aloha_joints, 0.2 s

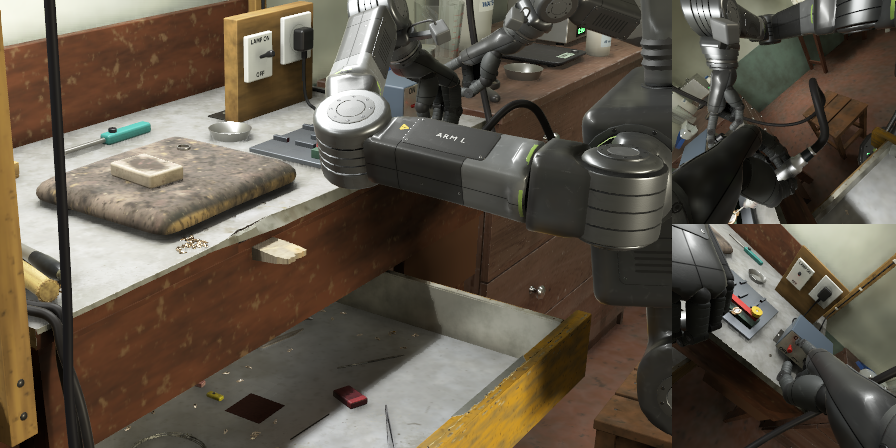R joints 125 85 -89 132 80 -85 51, 408 -337 976, 0 -1 -100, 100 -8 0, 0, tips 33 78 95, 27 144 96, 6 40 64, -10 38 59, -21 38 54. L joints 100 -1 -69 75 110 -83 -30, 409 -156 975, -10 4 -99, 35 94 1, 19, tips 15 -29 125, 21 -63 126, 4 -63 125, -12 -62 122, -28 -59 109. Torso joints 180. Base. Camera -160 1397 1458, 40 -84 -36, -90 -44 2
[1.753, -0.016, -1.197, 1.309, 1.915, -1.444, -0.530, 0.20, 0.015, -0.029, 0.125, 0.021, -0.063, 0.126, 0.004, -0.063, 0.125, -0.012, -0.062, 0.122, -0.028, -0.059, 0.109, 2.181, 1.478, -1.546, 2.300, 1.397, -1.491, 0.896, 0.00, 0.033, 0.078, 0.095, 0.027, 0.144, 0.096, 0.006, 0.040, 0.064, -0.010, 0.038, 0.059, -0.021, 0.038, 0.054, 0.180, 0.000, 0.000, 0.000]

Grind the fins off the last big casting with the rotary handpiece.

[1.744, -0.011, -1.200, 1.319, 1.910, -1.436, -0.529, 0.04, 0.015, -0.053, 0.116, 0.020, -0.048, 0.120, 0.004, -0.057, 0.123, -0.012, -0.058, 0.120, -0.028, -0.059, 0.109, 2.181, 1.478, -1.546, 2.300, 1.397, -1.491, 0.896, 0.00, 0.033, 0.078, 0.095, 0.027, 0.144, 0.096, 0.005, 0.041, 0.064, -0.010, 0.038, 0.059, -0.021, 0.038, 0.055, 0.180, 0.000, 0.000, 0.000]
